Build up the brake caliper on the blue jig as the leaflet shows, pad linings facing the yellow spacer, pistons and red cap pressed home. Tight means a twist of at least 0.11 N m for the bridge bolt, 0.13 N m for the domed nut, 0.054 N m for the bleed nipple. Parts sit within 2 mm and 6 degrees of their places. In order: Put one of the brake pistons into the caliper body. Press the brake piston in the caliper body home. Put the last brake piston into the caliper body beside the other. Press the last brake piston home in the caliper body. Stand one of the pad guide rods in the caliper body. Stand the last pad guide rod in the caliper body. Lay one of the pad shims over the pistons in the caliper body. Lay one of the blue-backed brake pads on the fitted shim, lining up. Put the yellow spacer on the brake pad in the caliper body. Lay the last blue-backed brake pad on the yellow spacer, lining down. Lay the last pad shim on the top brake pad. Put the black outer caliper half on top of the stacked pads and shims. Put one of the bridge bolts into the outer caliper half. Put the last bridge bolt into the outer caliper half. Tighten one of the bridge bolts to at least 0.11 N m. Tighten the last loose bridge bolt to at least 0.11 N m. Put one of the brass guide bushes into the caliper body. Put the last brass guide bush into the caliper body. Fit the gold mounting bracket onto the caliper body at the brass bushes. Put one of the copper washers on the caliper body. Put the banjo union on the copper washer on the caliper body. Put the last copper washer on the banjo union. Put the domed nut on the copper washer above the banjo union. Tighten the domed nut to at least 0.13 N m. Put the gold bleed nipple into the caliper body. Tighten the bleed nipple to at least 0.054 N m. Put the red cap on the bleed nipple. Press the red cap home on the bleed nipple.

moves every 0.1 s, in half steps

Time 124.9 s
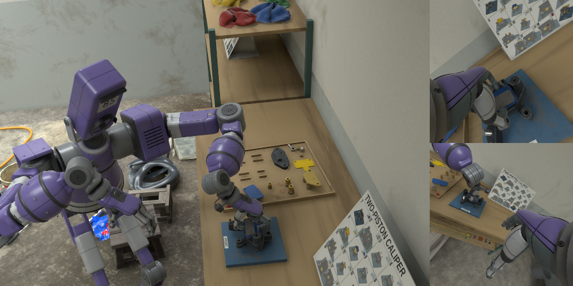C534 R424732499500600500599500486096t515488623i521606624m504606625r487607622e335716486 L508782541499600498400499494029t515483608i516422608m507455563r490457555e497720614

hold
L500500502
hold
Lt502490497
L500500502498500500500t501495499i501505499
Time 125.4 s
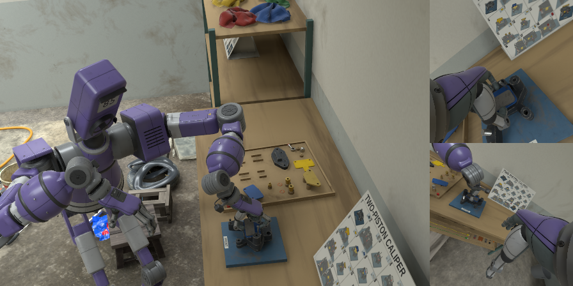C534 R424732500500600500599500486096t515488623i521606624m504606625r487607622e335716486 L508782541499600498400499494029t515483608i516423608m507455563r490457555e497720614

Lt500501500i500500501
Li500499500
Lt499502500i499498501
L500496502t499503502i499497503
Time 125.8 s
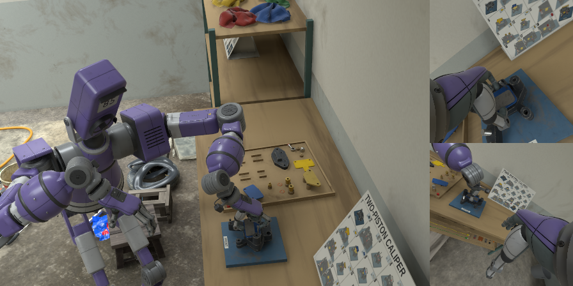C534 R424732500500600500599500486096t515488623i521606624m504606625r487607622e335716486 L508782541499600497400499494030t515484608i516422609m507455563r490457556e497720614

L500490504t499504504i499496505
L502472504t499504504
L502450502
L500440502m500500501r500501501
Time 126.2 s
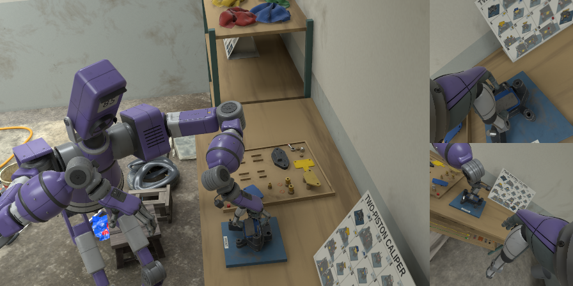C534 R424732500500600500599500486096t515488623i521606624m504606625r487607622e335716486 L509777541499600497400499494037t514488612i515418613m507455563r490457556e497718615

L498446500t501500501m500501505r500502504
L500466500t501500500i500500499m500502507r500501505
L500484498m500502508r500501505
Lm500500506r500501506
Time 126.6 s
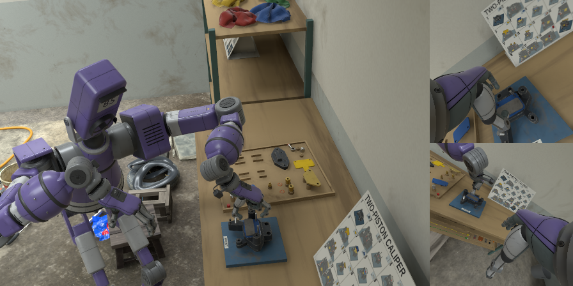C534 R424732500500600500599500486096t515488623i521606624m504606625r487607622e335716486 L508769541499600497400499494036t515488612i515418613m507457569r490458560e496715616

L500500500m500499504r500501505
Lt501499499i500501499m500499503r500501504
L507502511500494500500t500498500i500502500e503512510
L517506528500488500500t501494499i501506499m500500499r500500499e502514518
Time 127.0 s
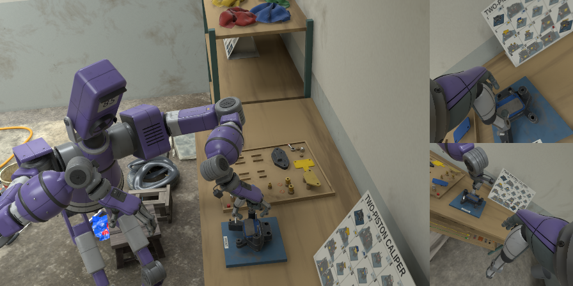C534 R424732500500600500599500486096t515488623i521606624m504606625r487607622e335716486 L509769542499600497400499493035t515488611i515419612m507456574r490460566e497715616

L530510551498478500500t500498500i500502500m499500500r500500501
L541514572498468500500t500495500i500505499m500500498r500500498
L550514587498462500500t501492499i501508498m500500497r500500497
L553516591498460500500t501491498i501509497r500500497
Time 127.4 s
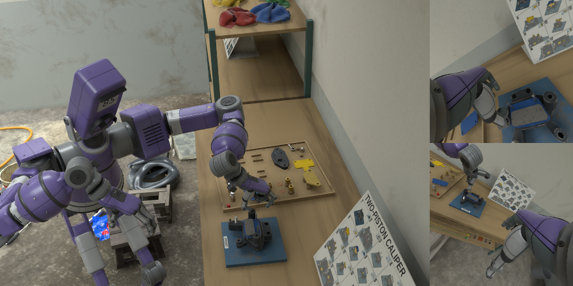C534 R424732500501600500599500486096t515488623i521606624m504606625r487607622e335716486 L517771555500600495404498472026t515482611i516425611m506456572r490460564e496718626

L553516589498460498500m500500497r500500497
L553516589498460498500t500506497i499493498m500500504r500500503
L551516589498460498500t500510499i499490501m500500504
L551516591498460500500i499491501
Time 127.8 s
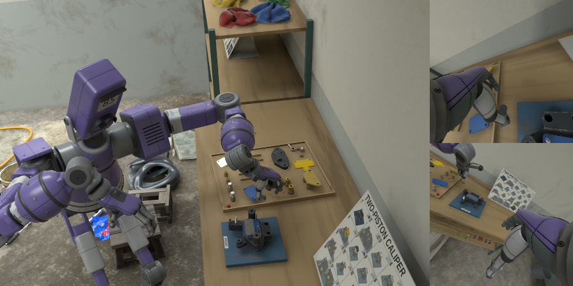C534 R424732500501600500599500486096t515488623i521606624m504606625r487607622e335716486 L528775574502600493416498446026t516482608i516424609m506457573r490460565e494721638

L550514587498462498500
L552516587500462498500
L553516589500460498500
L553516589498460498500
